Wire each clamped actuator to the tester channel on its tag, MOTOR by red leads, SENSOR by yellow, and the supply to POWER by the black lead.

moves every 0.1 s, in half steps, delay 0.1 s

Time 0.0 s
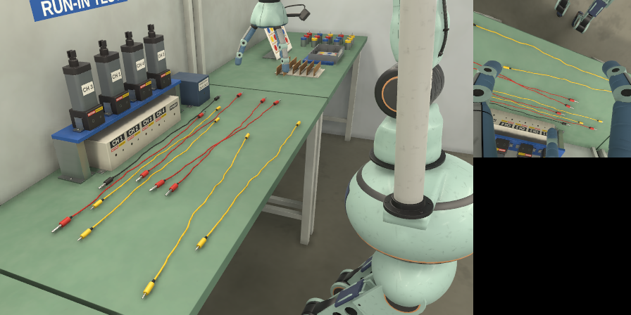C528 R519568518500600499446499416142t500418647i571541647m429541647e584476468

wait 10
B505500498
B517499492
B532498485
B545498479
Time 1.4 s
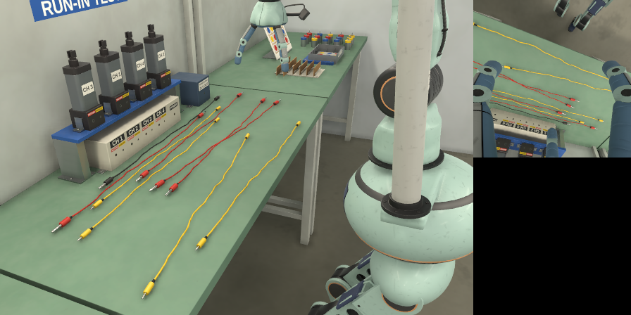C528 R515567523500600500444500417142t500418647i571541647m429541647e578476472

B554497475
B556497474
B551497477
B542498481
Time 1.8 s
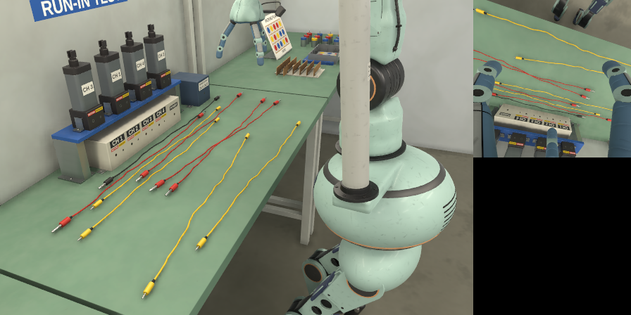C528 R501568541500600499439499421142t500418647i571541647m429541647e560475487

B528499487
B512500494
hold
hold
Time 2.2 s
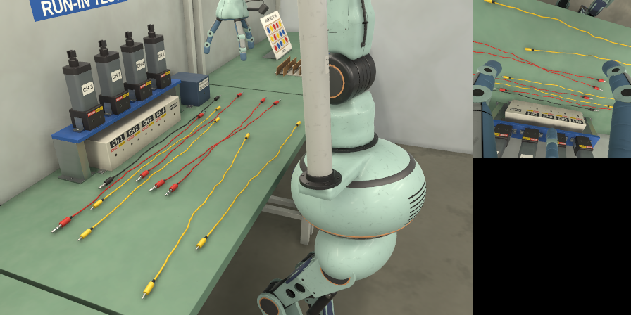C528 R495568550501600499436499423142t500418647i571541647m429541647e554476492

hold
hold
hold
hold
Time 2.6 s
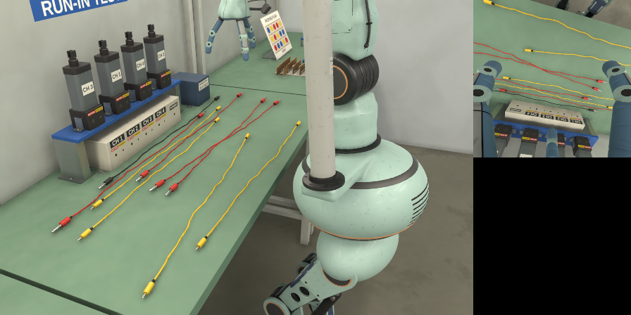C528 R496568549500600499436499423142t500418647i571541647m429541647e555475492

hold
R500502500
R500510500e500508500
R501520498e500520500
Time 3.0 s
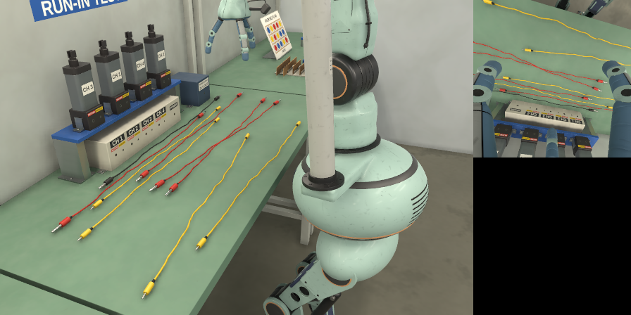C528 R496568549500600499436500423142t500418647i571541647m429541647e554476492

R502528499e501532498
R502532499500500500500e501542498
R500540500e501546498
R498546501e500546500
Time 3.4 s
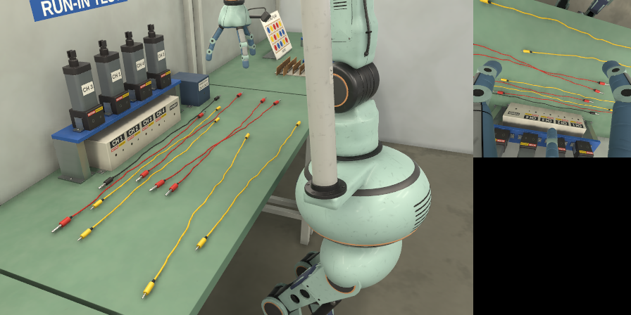C528 R496575549501600499436499423142t500418647i571541647m429541647e555484492

R499548502e499544502
R500546500e500542500
R500540500e500540500
R500538500e500538500
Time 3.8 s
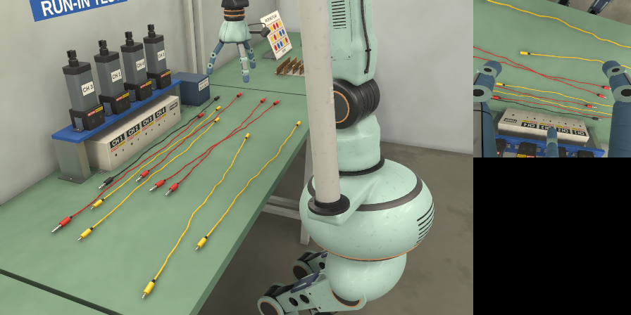C528 R496586549501600499436499423142t500418647i571541647m429541647e554494492

R499538502e500538500
R498540501e500540500
R498542499e500540500
R500540500e500540500
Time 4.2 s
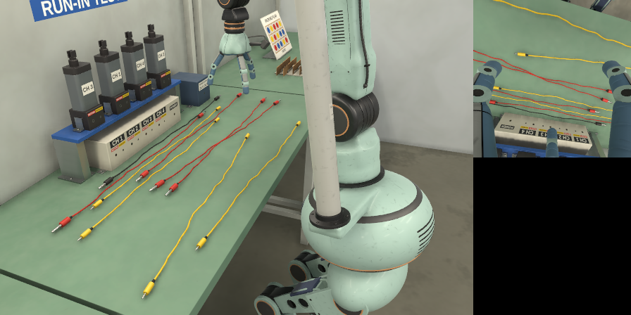C528 R496594549501600499436499423142t500418647i571541647m429541647e554503492

R500542500e500540500
R499540502e498540499
R499542502e498540501
R500542500e498540499
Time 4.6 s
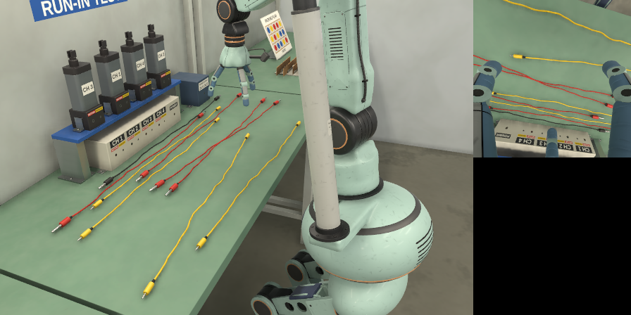C528 R496603549500600499436499423142t500418647i571541647m429541647e554511492

R498542499e498542499
R498542499e498542499
R500540500e498542499
R499540502e500542500
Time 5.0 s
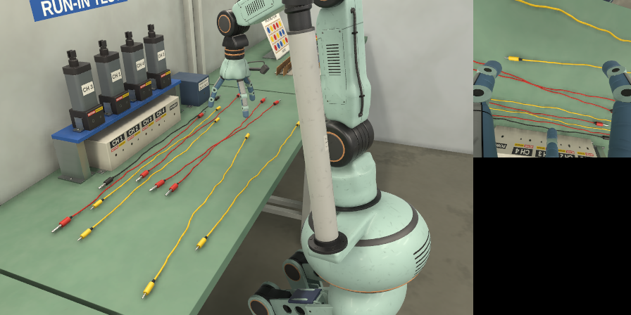C528 R496613549501600499436500423142t500418647i571541647m429541647e554521492

R499538502e501542498
R500540500e501542498
R500538500e501542498
R500536500e501542498
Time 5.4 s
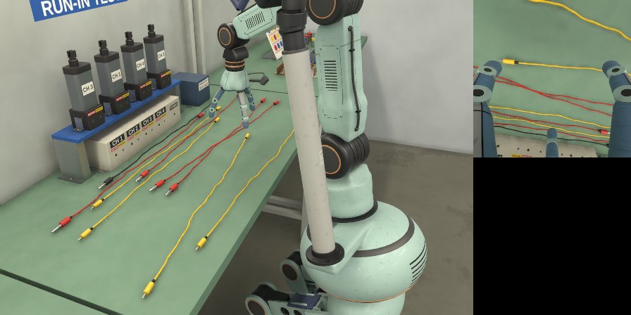C528 R496622549500600499436500423142t500418647i571541647m429541647e553530492

R500538500e501542496
R501538498e501542496
R502528499e504540495
R502520499e504530495
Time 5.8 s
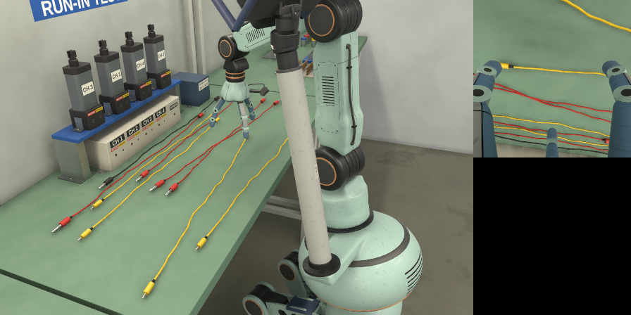C528 R496630549500600499436500423142t500418647i571541647m429541647e554539491

R500512500e503516497
R500504500
R500502500500500500500
hold
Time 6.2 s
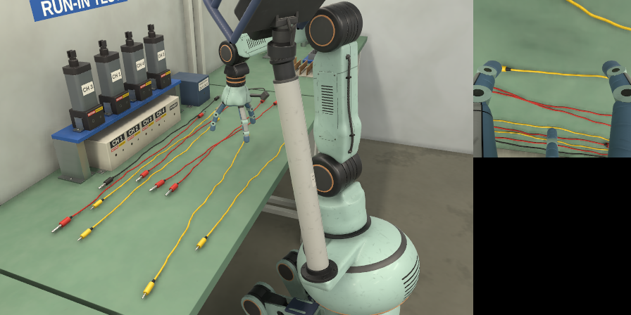C528 R496631549500600499436500423142t500418647i571541647m429541647e554541491

hold
R496502507502516501500t500504500i496498500m504498500
R493502515504532499500t500512500i490494500m510494500
R492502520505546497500i490494500m510494500
R491502524507554498500t500510499i491495499m509495499
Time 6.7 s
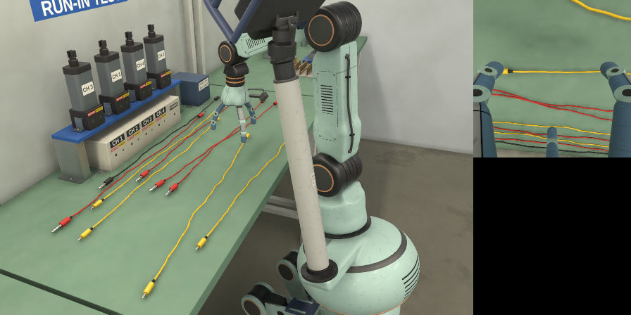C528 R495632551501600501425501434132t500426647i564537647m436537647e553541492

R489502528506560500500t500507500i491495500m509495500
R489502528506560500500t500506500i490495500m510495500
R490502526508558500500t500505500i490494500m510494500
R490502526510560501500t500506500i490494500m510494500
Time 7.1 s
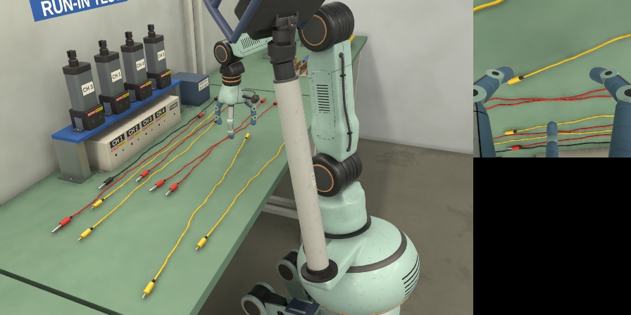C528 R493632558504600506402505479106t500436647i551530647m449530647e549542496

R490502526510560503500t500507500i490494500m510494500
R488502526510560503500t500508500i490494500m510494500
R489502528510560503500t500508500i490494496m510494496
R489502528509558505500t500509500i490494492m510494492
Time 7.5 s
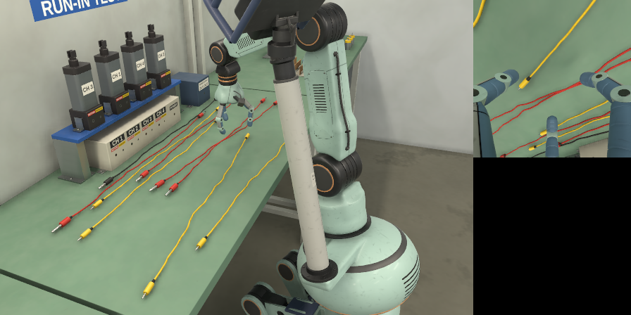C528 R491632563506599510402504519085t500444647i541524647m459524647e546543499

R490502526511560505500t500509500i489494488m511494488
R488502526511558505500t500509499i489494489m511494489
R488502526510558507500t500512493i490494493m510494493
R489502528512560508500t500512489i491495497m509495497
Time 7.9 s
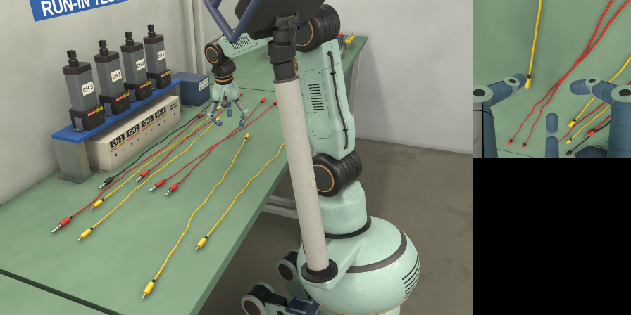C528 R488633569508599514420498560057t500455646i527516634m473516634e542544502

R490502526512560508500t500512487i495497499m505497499
R488502526512558508500t500511492i495497500m505497500
R490500526512556510500t500508496
R490502526511558512500t500507499i498499500m502499500
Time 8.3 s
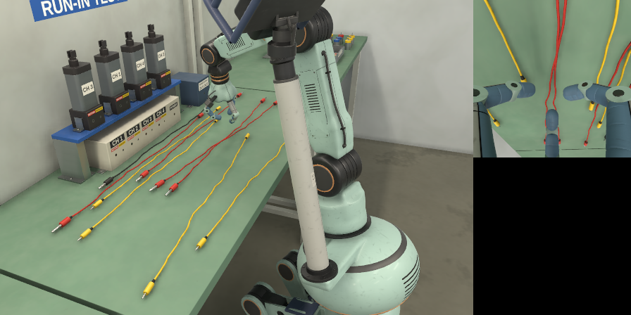C528 R486633575510598519454487588035t500470633i520512633m480512633e539545505

R490502526513558512500t500505500
R490502526514558510500t500502501
R488500526513558512500t500503500
R488500526515556513500
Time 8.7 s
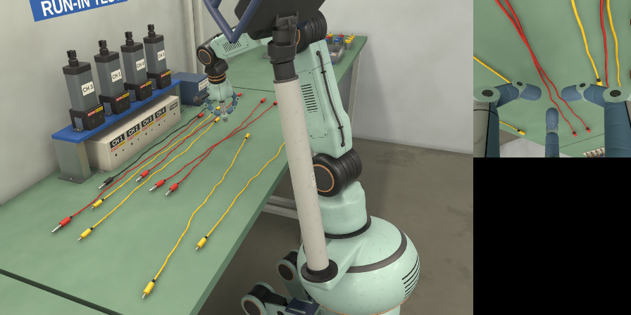C528 R484633581512596524497476597030t500476633i519511633m481511633e536547509

R490500526515556513500
R488500526514556515500
R488500526514556517500
R490500526514556517500
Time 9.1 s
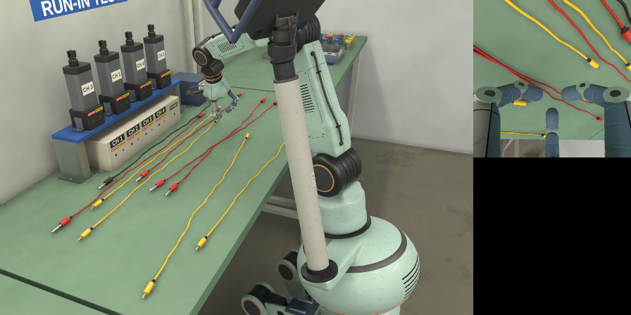C528 R481633587513595529541468586028t500478633i519511633m481511633e533549511

R490500526516556517500
R488502526516556517500
R488502526516554517500
R488502526515554519500
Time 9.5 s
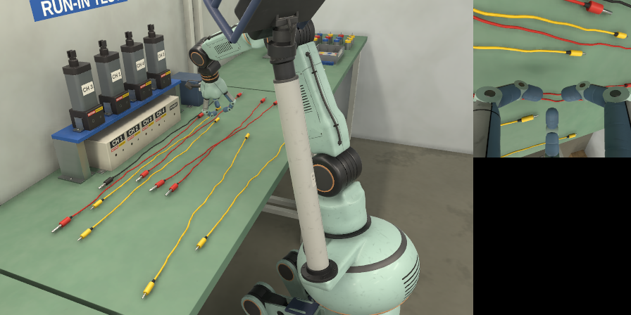C528 R479633593515593533576468557028t500478633i519511633m481511633e530551514

R488506526517554520500
R489508528515552519500
R485522535512542516500
R482536545509530511500
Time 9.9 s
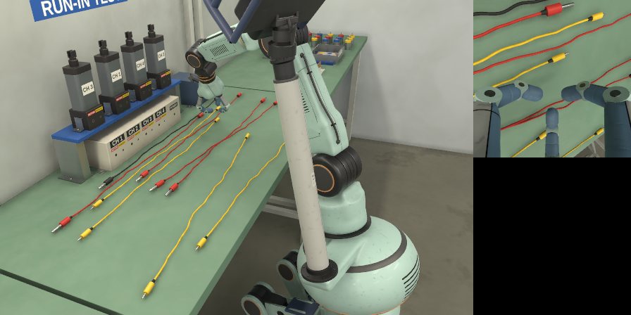C528 R477635599516591537595476519028t500478633i519511633m481511633e526554518

R482542545507516506500
R487536538
R494522521
hold
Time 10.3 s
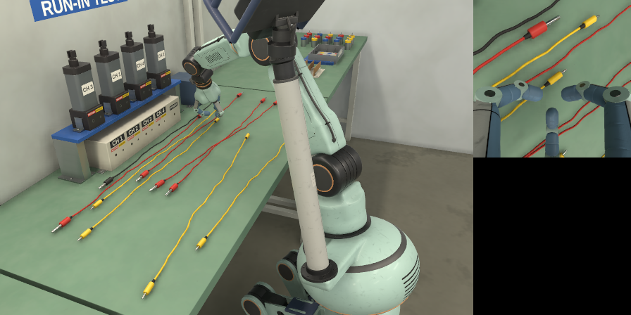C528 R473643608517591539597479508028t500478633i519511633m481511633e521559525

hold
hold
R500516506
R503534511500502500500
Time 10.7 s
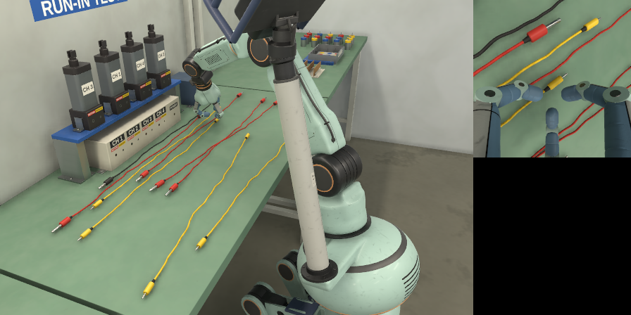C528 R473644608516590539597479508028t500478633i519511633m481511633e520559525

R505538510500504500500
R504530507
R501524502
R500520500t500505500i496497500m504497500
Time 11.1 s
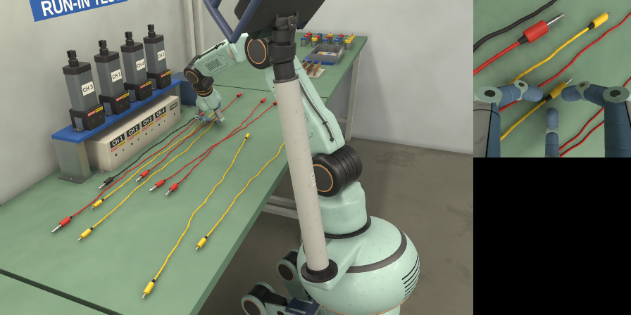C528 R474651610517590539597479506028t500478633i519511633m481511633e519561527

R500514500t500504501
R502514501i496497500m504497500
R504512501t500501502i495498500m504498500
Rt500501502i495498500m504498500
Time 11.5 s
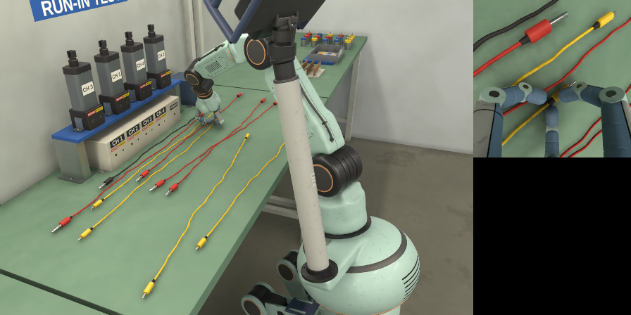C528 R474652610516590539598480506018t500484630i516509633m485508632e519561527

Rt500501502i495498500m504498500
Rt500502502i496498500m504497500
Rt500502502i496498501m504497500
Rt500503502i497498501m500499500
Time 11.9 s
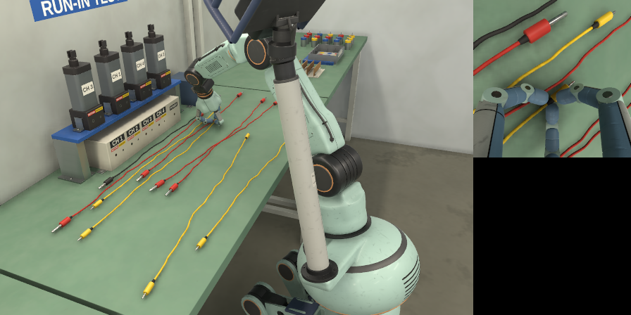C528 R474652610517590539598479506011t500487631i512507632m489506633e519561527

Rt500503501i497498501m500500499
Rt500503501i501501501m499501499
Rt500504501
R502510501t500499500i500499501m503499499
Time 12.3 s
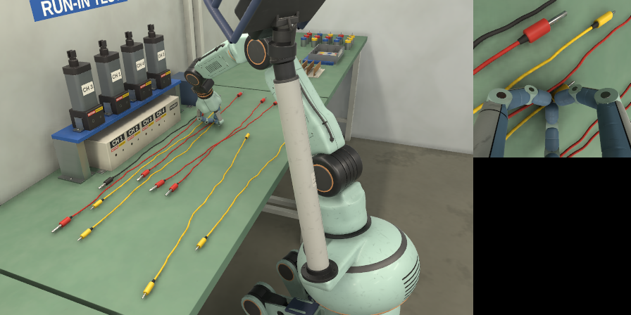C528 R474652610517590540598479506007t500491632i511507631m489507632e519561527

R502502501t500501499i497497499m505497497
R502492501i496497499m506496497
R502478501
R500466500i498499500m504497498
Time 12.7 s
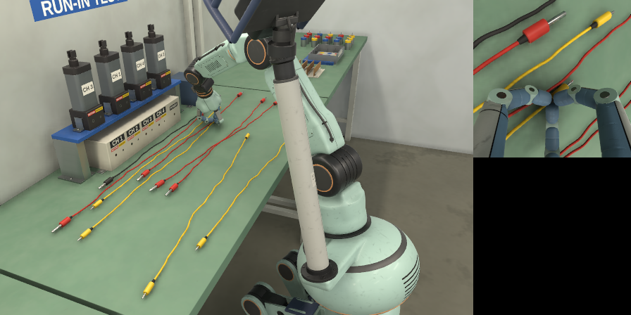C528 R474650610517590539598479506004t500490632i508505630m491506632e519561527

R500458500m503498498
R500456500
R502472501
hold
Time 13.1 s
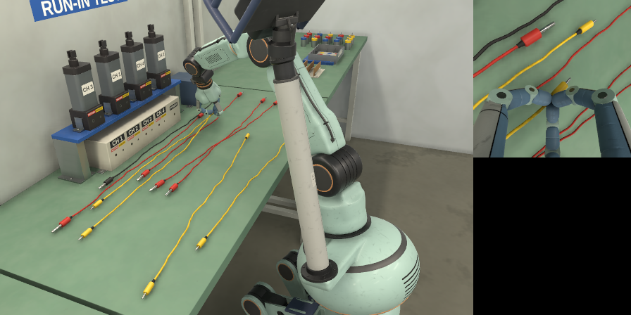C528 R474642610517590539598479507003t500490632i507504630m492506632e521559525

R500500500
hold
R498496499t500503498i499499500m504497497
R499476498t500506496i495497497m508495494
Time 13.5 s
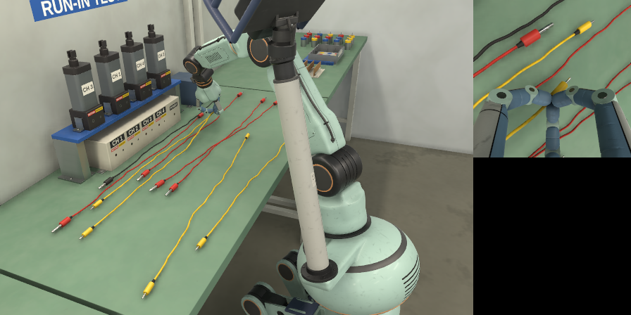C528 R474641610517590539598479507003t500490632i507504630m492506632e521559525

R494456492500496500500t500509494i492495494m512492491
R483462474497476503500i492495494
R470482455494456505500t500509494m512491490
R463494443494446505500t500510493i491495494m512491489
